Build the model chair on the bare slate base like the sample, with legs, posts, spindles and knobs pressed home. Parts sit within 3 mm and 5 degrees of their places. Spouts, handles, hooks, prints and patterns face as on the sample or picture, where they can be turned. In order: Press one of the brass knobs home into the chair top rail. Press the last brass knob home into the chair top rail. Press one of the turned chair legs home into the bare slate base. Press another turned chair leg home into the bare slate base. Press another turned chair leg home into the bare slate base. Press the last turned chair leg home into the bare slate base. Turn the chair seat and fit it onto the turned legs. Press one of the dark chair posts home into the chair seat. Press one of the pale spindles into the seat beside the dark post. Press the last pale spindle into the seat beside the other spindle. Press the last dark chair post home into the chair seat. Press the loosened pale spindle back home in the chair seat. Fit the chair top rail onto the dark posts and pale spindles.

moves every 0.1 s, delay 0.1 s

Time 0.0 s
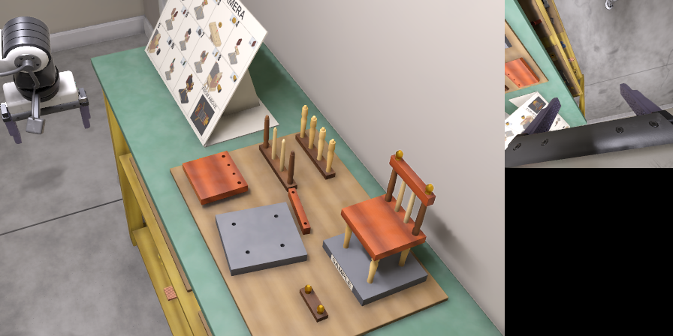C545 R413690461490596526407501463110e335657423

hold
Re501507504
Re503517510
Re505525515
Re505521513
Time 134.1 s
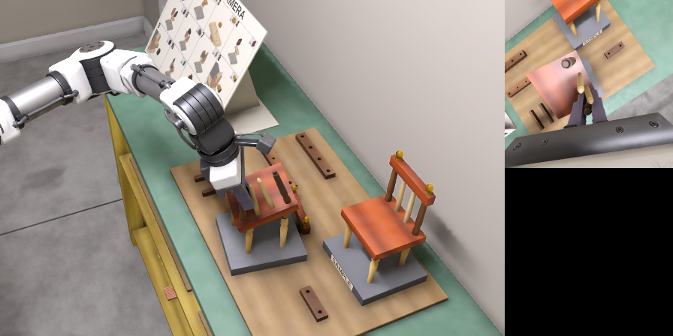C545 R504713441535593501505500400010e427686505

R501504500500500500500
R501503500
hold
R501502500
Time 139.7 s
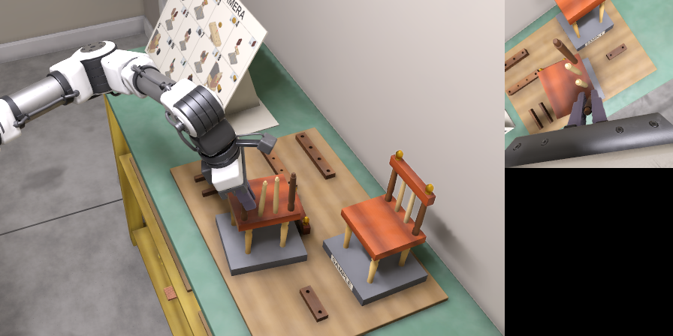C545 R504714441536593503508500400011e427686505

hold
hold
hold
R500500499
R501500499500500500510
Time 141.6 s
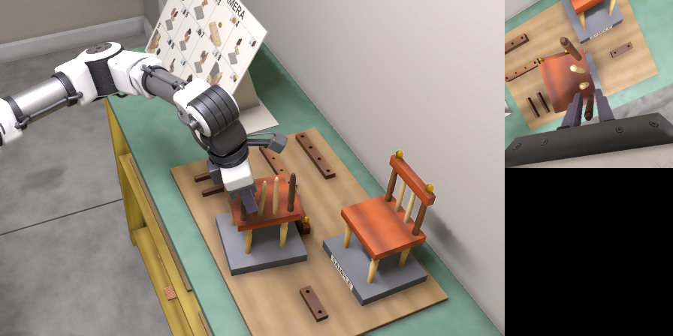C545 R505714441526597506522500402025e431684502

R510501503499494504500e505485494
R512499503e506492494
R512502503e505499495
R510501502e504500496
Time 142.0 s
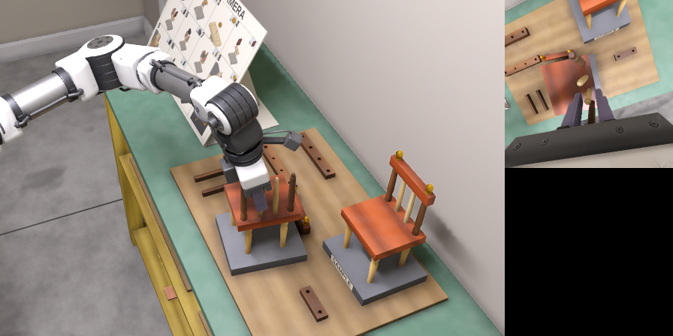C545 R509714443521598507529500404025e433679499

R507501502e503500497
Re501500499
R501500501
hold
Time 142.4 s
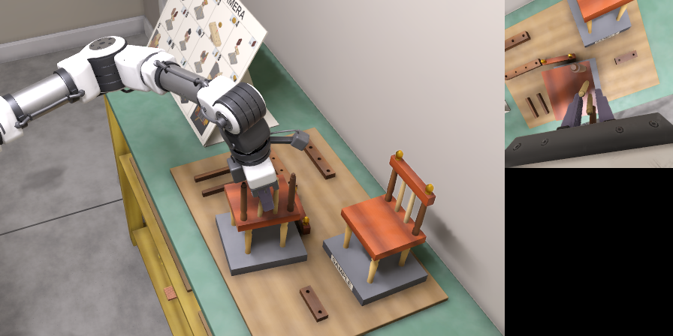C545 R511715443521598507528500404025e434679498

hold
R500500500
R500500500500500500476
hold
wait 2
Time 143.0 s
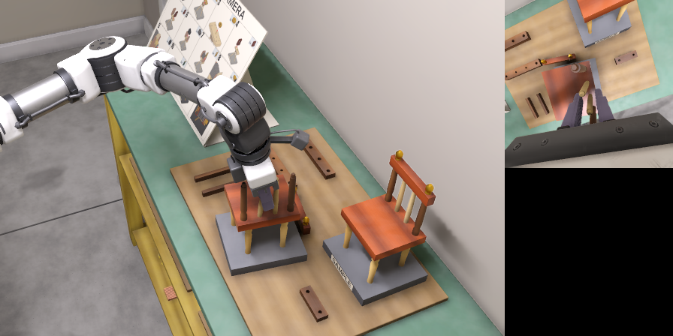C545 R511714443521598507528500404017e434679498

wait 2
R500501500
R500503500
R500505500
R500507500
R500508500500500499500
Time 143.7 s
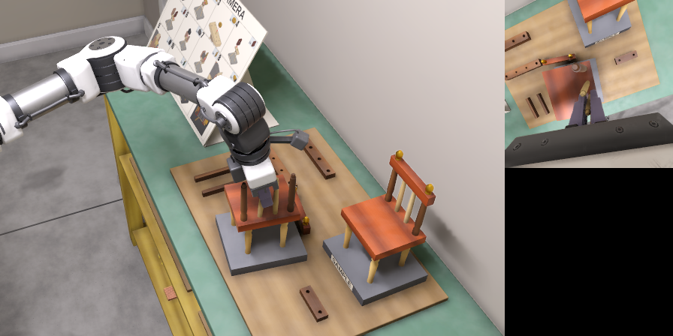C545 R511714443521597507528500404008e434679498

R499509500
R499510500501500498500
R499511500501500498500
hold
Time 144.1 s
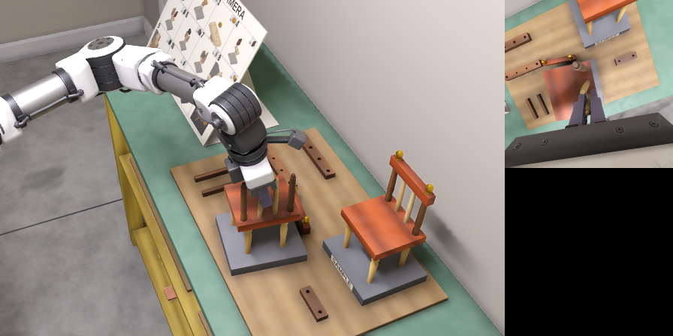C545 R511714443524597507528500404008e433680499

R499512501500500499500
hold
hold
hold
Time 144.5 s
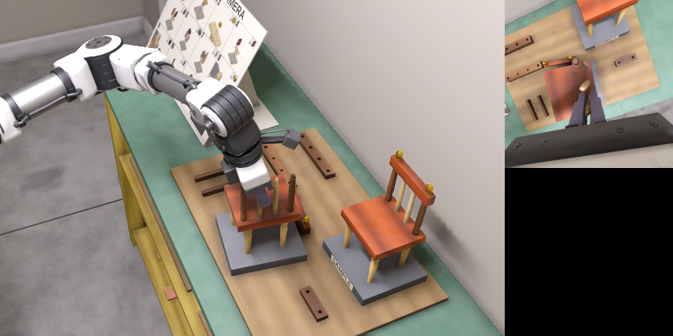C545 R510714443528596508528500404008e432680500

R501508501501500501500
R501505501
R501502501
R500500501500500500514
hold
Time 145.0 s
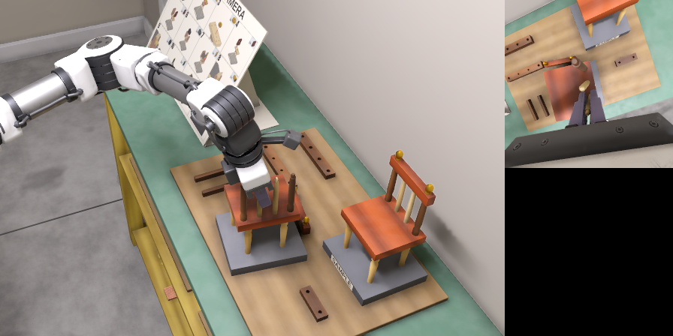C545 R510714443527596508528500404008e433680500

hold
hold
hold
hold
R500490500e500491499
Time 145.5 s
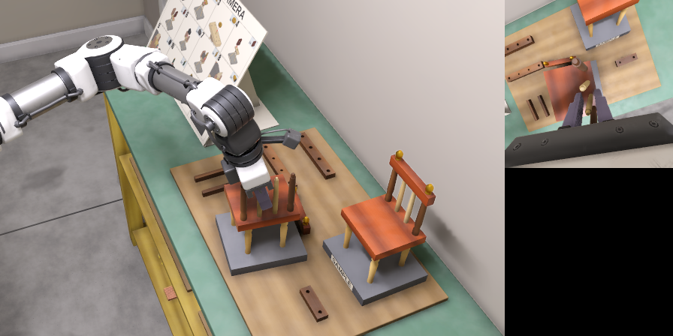C545 R510714443527596508528500404022e432680500

R500478500e501485497
R500466500e502480495
R500461500e502479494
R501462501500502500500
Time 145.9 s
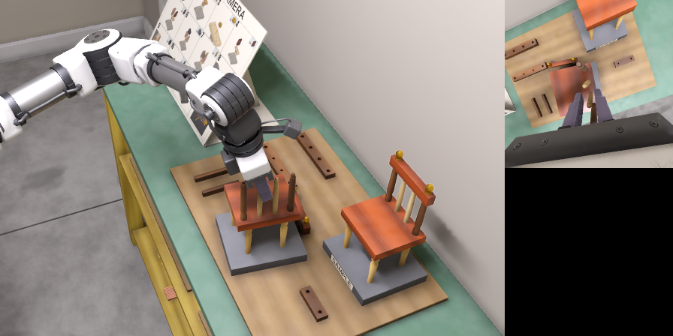C545 R510707443527596508528500404022e433675500

R503469503500504500500
R507481512499508499500
R512493520498512499505
R517504529498517499500
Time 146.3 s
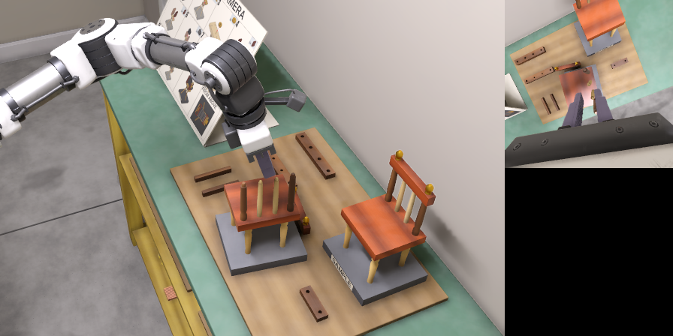C545 R512694445528596506523500403022e433669498

R520511532498521499500e492515511
R522517534497525498500e491519512
R521520534496528498500e494521509
R520526534495531499500e498523505
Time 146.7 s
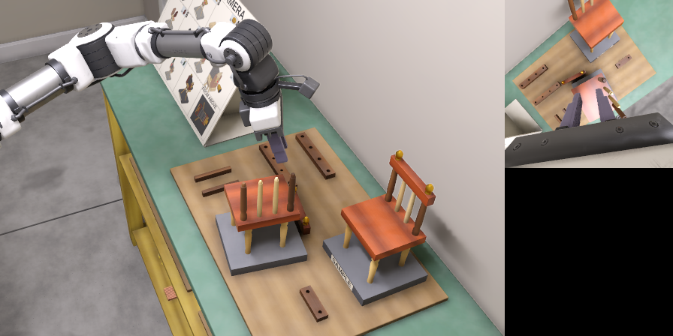C545 R519697457529595495495496400027e429675503

R518531531495534500500
R516536526495535500500
R512540522496535500500
R509543518496534500500
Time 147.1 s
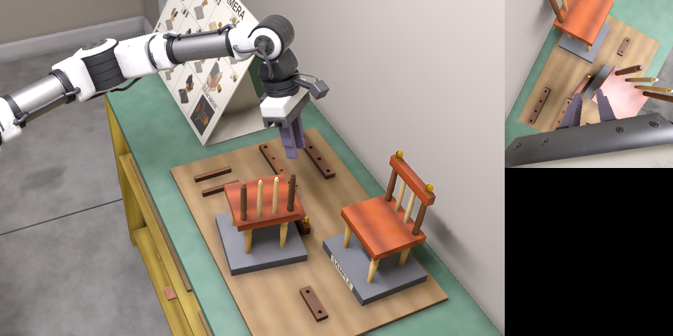C545 R526709470522594475451489413027e430685503

R506546514496533501500
R504547510497530502500
R502546507498528502500
R501543505498524501500
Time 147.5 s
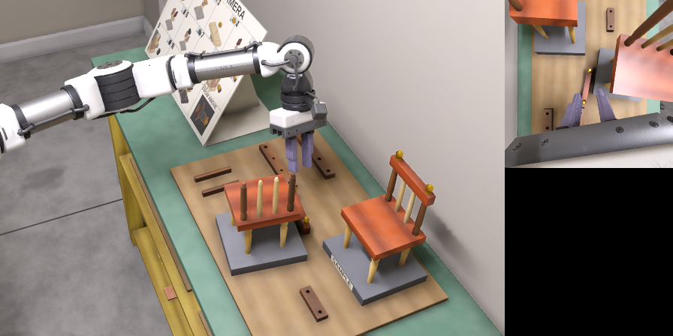C545 R529728476506593463419483444027e437691495

R500541503498521501500
R500534502499516501500
R499525501500511501500
R499513501
